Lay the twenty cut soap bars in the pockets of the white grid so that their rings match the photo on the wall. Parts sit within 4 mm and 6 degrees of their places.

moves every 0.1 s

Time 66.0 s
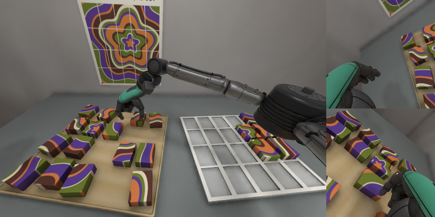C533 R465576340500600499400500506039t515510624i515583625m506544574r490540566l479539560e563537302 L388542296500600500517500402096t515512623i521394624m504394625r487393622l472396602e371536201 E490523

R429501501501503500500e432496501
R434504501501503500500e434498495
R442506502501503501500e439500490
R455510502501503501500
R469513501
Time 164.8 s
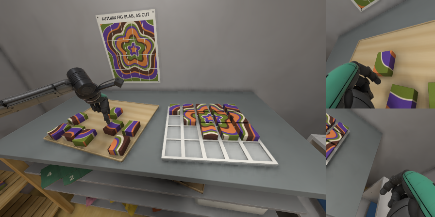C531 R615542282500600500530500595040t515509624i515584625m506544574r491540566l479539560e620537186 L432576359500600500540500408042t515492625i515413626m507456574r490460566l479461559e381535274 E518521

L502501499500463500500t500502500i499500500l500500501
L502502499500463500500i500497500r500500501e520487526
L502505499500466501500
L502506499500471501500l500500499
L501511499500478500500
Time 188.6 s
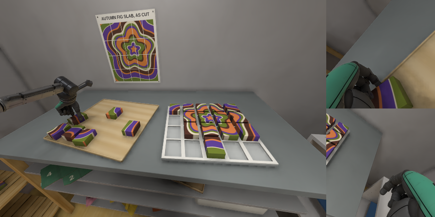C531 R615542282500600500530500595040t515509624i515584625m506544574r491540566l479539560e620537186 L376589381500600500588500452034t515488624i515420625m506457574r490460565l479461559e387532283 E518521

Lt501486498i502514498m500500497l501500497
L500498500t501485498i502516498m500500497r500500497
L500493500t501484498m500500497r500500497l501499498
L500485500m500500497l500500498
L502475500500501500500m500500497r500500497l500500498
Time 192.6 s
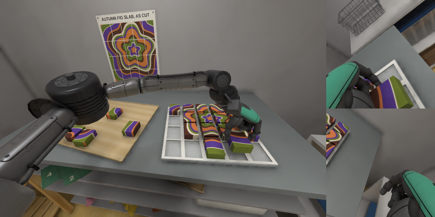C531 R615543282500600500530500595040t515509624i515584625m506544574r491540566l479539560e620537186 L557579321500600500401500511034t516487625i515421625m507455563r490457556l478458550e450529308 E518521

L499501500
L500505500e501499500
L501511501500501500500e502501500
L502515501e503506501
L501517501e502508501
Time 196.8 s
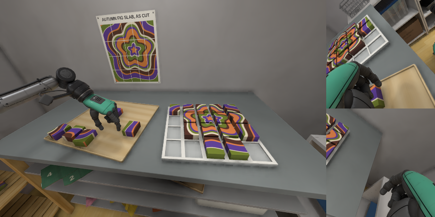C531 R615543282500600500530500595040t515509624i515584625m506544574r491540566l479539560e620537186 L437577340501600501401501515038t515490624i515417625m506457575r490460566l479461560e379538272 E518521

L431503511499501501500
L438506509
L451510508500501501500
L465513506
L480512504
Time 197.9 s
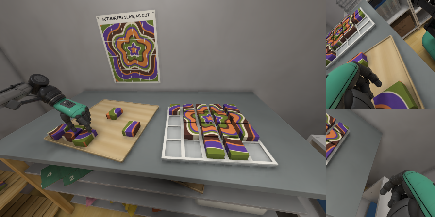C531 R615543282500600500530500595040t515509624i515584625m506544574r491540566l479539560e620537186 L407583345500600500401500516039t515490624i515417625m506457575r490460566l479461560e378539270 E518521

L500514499
L500515499
L500512500
L500510500
L500506500
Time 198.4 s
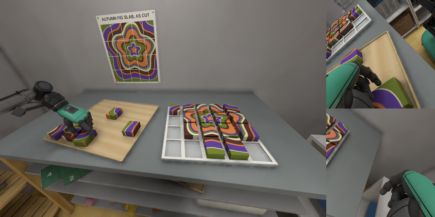C531 R615543282500600500530500595040t515509624i515584625m506544574r491540566l479539560e620537186 L407589345500600500401500516041t515492624i515415625m506457575r490460566l479461560e378540270 E518521

hold
hold
hold
Lt500495500i500505500
hold
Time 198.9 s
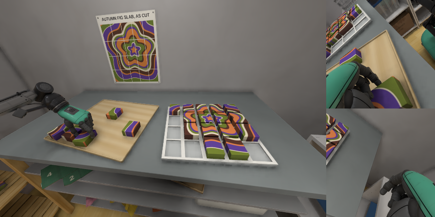C531 R615543282500600500530500595040t515509624i515584625m506544574r491540566l479539560e620537186 L407590345500600500401500516038t515490624i515417625m506457575r490460566l479461560e378540270 E518521

Lt500495500i500505500
Lt500496500i500505500
Lt500498500i500503500
Lt501493499i501508499m500500498r500499498l500500498
Lt501487499i501513499m500500497r500500497
Lt501486498i501514498m500500497l501500497
L500496500t500484498i501515498m500500497r500500497
L500489500m500500497r500500497l501499497
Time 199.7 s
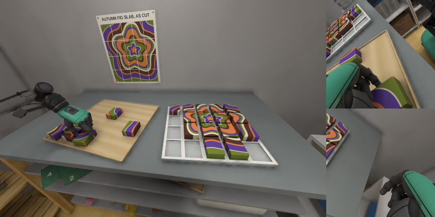C531 R615543282500600500530500595040t515509624i515584625m506544574r491540566l479539560e620537186 L407590345500600500401500516033t515487624i515421625m507457571r491460563l479461557e378540270 E518521

L502479500i502515498m500500497
L504470499t501485498m500500497r500500497l500500498
L515466498m500500497l500500498
L532470495m500500497r499500497l500500498
L549479492500499500500
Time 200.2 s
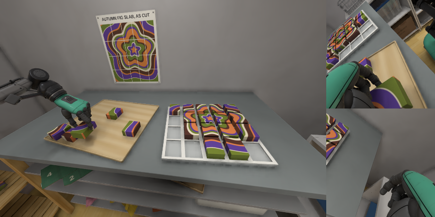C531 R615543282500600500530500595040t515509624i515584625m506544574r491540566l479539560e620537186 L413576344500600500401500516033t515486624i516421625m507456566r490460559l479460553e378539270 E518521

L561488490m500500497r500499498l500499498
L568495489
L570498489
L570499489500499500500t502485498m500499499r499499499l500499499e510496518
L571499490
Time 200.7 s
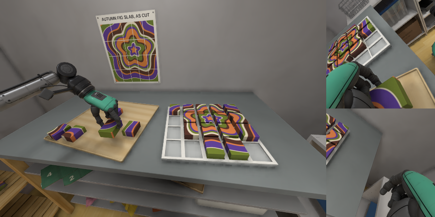C531 R615543282500600500530500595040t515509624i515584625m506544574r491540566l479539560e620537186 L446573339499600500401499515033t515486624i516421625m507456563r490459557l479459551e381538275 E518521

L571499489500499499500
L571500489m500499500r500498499
L570500489
L570500490501499499500e529496530
L571500489e535492531
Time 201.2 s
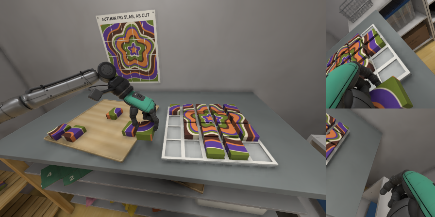C531 R615543282500600500530500595040t515509624i515584625m506544574r491540566l479539560e620537186 L482573333499600500401499514034t516486624i516421625m507455563r490457556l478459551e393537289 E518521

L571499489e540491531
L571499489500499499500e545492530
L570500490e547494527
L571500490e554494525
L571500490e557494521
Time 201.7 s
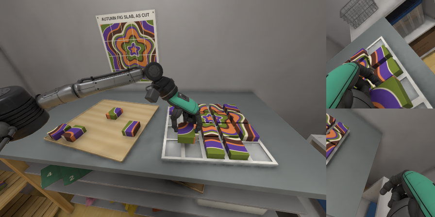C531 R615543282500600500530500595040t515509624i515584625m506544574r491540566l479539560e620537186 L518573327500600499401500513034t516486624i516421625m507455563r490457556l478459551e416533304 E518521

L571499490501499499500e559493516
L571499490e562494511
L570500490501499500500e565495506
L570501490e566497500
L566504491501499499500e562499495
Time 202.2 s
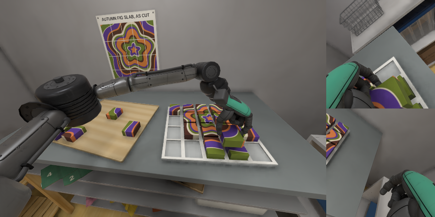C531 R615543282500600500530500595040t515509624i515584625m506544574r491540566l479539560e620537186 L553574322499600499401499512034t516486624i516421625m507455563r490457556l478459551e448530309 E518521

L559506492
L545510494501499499500
L532512496
L519511499
hold
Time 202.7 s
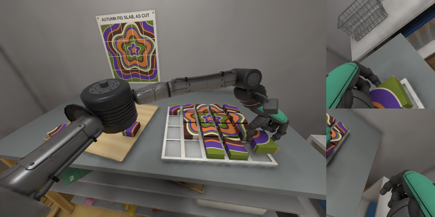C531 R615543282500600500530500595040t515509624i515584625m506544574r491540566l479539560e620537186 L574579318500600500401500511034t516486624i516421625m507455563r490457556l478459551e468533305 E518521

L501501501
hold
hold
L500505500500499500500
L501512500
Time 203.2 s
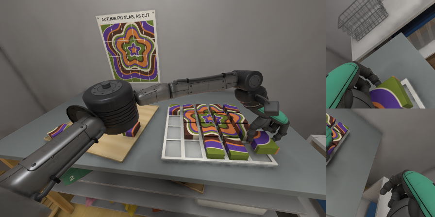C531 R615543282500600500530500595040t515509624i515584625m506544574r491540566l479539560e620537186 L575580319500600500401500511034t516486624i516421625m507455563r490457556l478459551e469534305 E518521

L501517500
L500517500
L499515500
L499512500e501503501
L500508500e501501500
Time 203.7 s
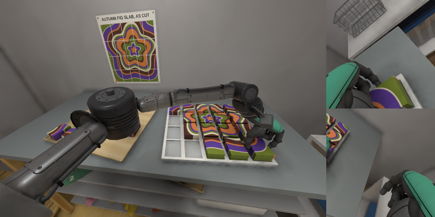C531 R615543282500600500530500595040t515509624i515584625m506544574r491540566l479539560e620537186 L575588319500600500401500510034t516486624i516421625m507455563r490457556l478459551e469537305 E518521

L500505500e501501500
L500502500
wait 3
L500501500t500492499i500508499
Lt499500500i500501500
Lt500501500i500499500
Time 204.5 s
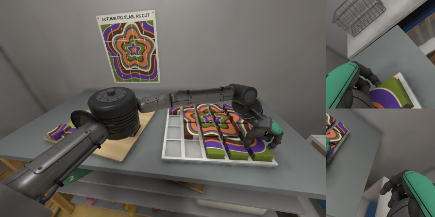C531 R615543282500600500530500595040t515509624i515584625m506544574r491540566l479539560e620537186 L575589319500600500401500510035t515488624i515420625m507455563r490457556l478459551e469538305 E518521

Lt500501500i500498500
Lt500502500i500498500
Li500498500
Lt500502500
Lt501502500
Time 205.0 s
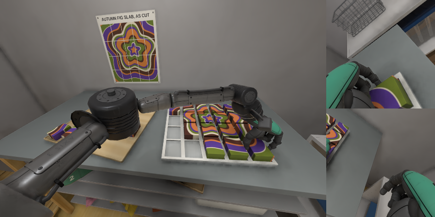C531 R615543282500600500530500595040t515509624i515584625m506544574r491540566l479539560e620537186 L575589319500600500401500510038t515489624i515417625m507455563r490457556l478459551e469538305 E518521

L500495500
L500488500
L496479500m500500501
L488474501t499500500m500501505r500501502l500501501
L474475504500501500500t499499500m500500506r500502506l500502505
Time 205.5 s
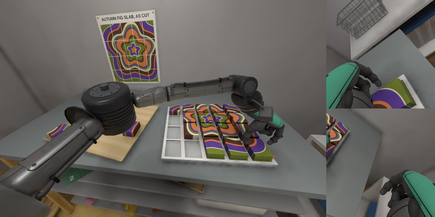C531 R615543282500600500530500595040t515509624i515584625m506544574r491540566l479539560e620537186 L572581319500600500401500511039t516491624i515417625m507455566r490458557l478459551e467535306 E518521

L459481507m500500506r500502504l500501504e460490510
L445489511500501500500m500500505r500503504l501501506e447493510
L436495512499502500500m500501505r500501505e439498507
L431498512l501501504e436502502
L429500512499502501500r500499503l500500502e437505497
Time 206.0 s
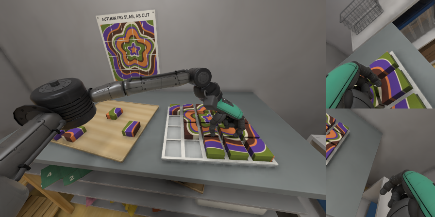C531 R615543282500600500530500595040t515509624i515584625m506544574r491540566l479539560e620537186 L543577325501600500401501513038t515490624i515417625m507456573r490460565l479461559e440532309 E518521

L429500512500502501500e439506492
L429501512500503501500m500500501r500500501e441507487
L429500512e445508483
L430500512499502500500e449505479
L429501512499502500500
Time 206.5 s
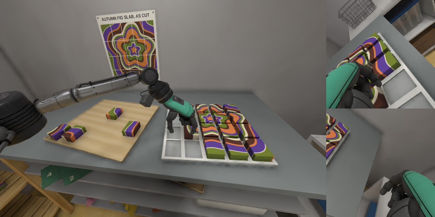C531 R615543282500600500530500595040t515509624i515584625m506544574r491540566l479539560e620537186 L507577331501600501401501516038t515490624i515417625m506456574r490460566l478461559e411536302 E518521

L429501513499502501500
L429500513499502501500
L429500513499503501500
L429500513
L429501513499502501500e475500475
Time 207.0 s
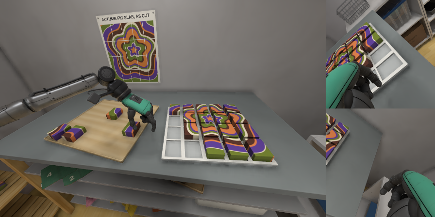C531 R615543282500600500530500595040t515509624i515584625m506544574r491540566l479539560e620537186 L472577338501600500402501519038t515490624i515417625m506456574r490460566l478461559e391539288 E518521

L429500513499502501500e478498475
L429500513500502501500
L429500513500502501500
L429501512499502501500
L430500513499502500500
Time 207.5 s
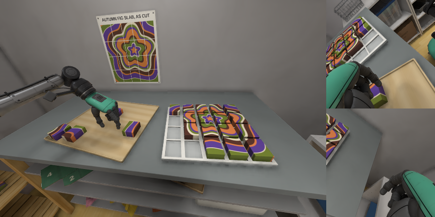C531 R615543282500600500530500595040t515509624i515584625m506544574r491540566l479539560e620537186 L436577344500600500403500523038t515490624i515417625m506456574r490460566l478461559e383539277 E518521

L430500514500502500500
L429501513500502501500
L429501513500502501500
L434504512500502501500
L443507511500502501500e511498517
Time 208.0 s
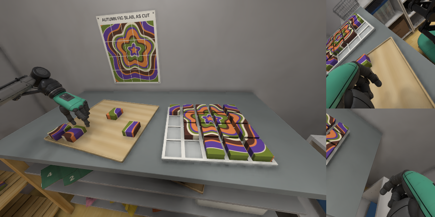C531 R615543282500600500530500595040t515509624i515584625m506544574r491540566l479539560e620537186 L402578351501600500403501526038t515490624i515417625m506456574r490460566l478461559e383539278 E518521

L455511508e511498517
L468512506500501501500e510498515
L481511503
L492505502500501501500
L498501501
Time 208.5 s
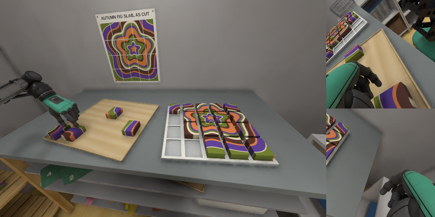C531 R615542282500600500530500595040t515509624i515584625m506544574r491540566l479539560e620536186 L390582352500600500404500527038t515490624i515417625m506456574r490460566l478461559e387538283 E518521

hold
hold
L499506500500501500500t500504500i500496500
L498512500500503500500
L498515500
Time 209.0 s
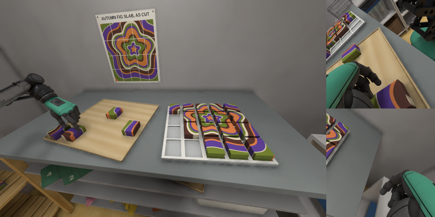C531 R615542282500600500530500595040t515509624i515584625m506544574r491540566l479539560e620536186 L389585353500600500405500530043t515493624i515414625m506456574r490460566l478461559e388539284 E518521

L499514500t500501500
L500511500
L500508500
hold
hold
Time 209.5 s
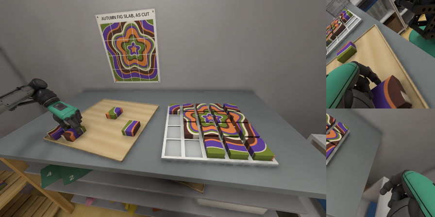C531 R615542282500600500530500595040t515509624i515584625m506544574r491540566l479539560e620536186 L389589353500600500405500530044t515494624i515413625m506456574r490460566l478461559e388540284 E518521

hold
Lt500497500i500503500
Lt500495500i500505500
L500500500t500495500i500505500
Lt500495500i500505500
Lt500496500i499500500
Li500499500
